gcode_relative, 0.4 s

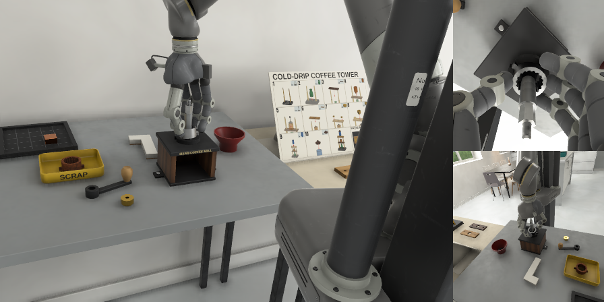R 486 302 130, -6 -6 -100, 80 -60 -1, 39, tips 0 -31 176, 30 22 177, 0 32 179, -30 22 177. Camera -400 409 491, 88 -21 -43, -19 -98 9

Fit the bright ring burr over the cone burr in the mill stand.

G91 G1 X-3.6 Y-0.5 Z-5.7 A1.3 B-4.9 C-0.1 S25.0
M100 (middle) 0.0 1.5 -0.3
